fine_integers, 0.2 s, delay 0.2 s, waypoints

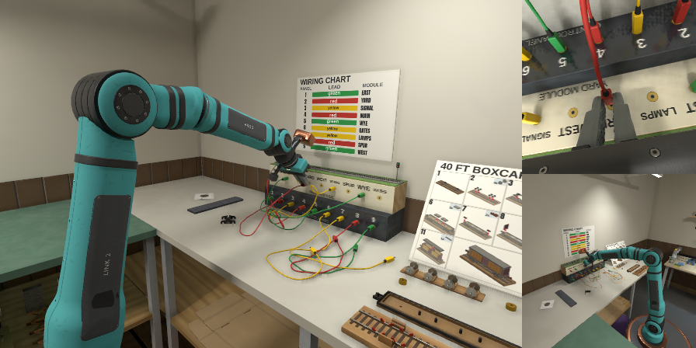R 794 -354 141, 59 -37 -72, 54 84 0, 11. Camera -335 -447 417, 95 22 -21, 22 -97 0
79352,-35437,14128,6683,22959,-2702,1077

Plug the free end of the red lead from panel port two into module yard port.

79921,-35796,14273,6817,22787,-2833,0
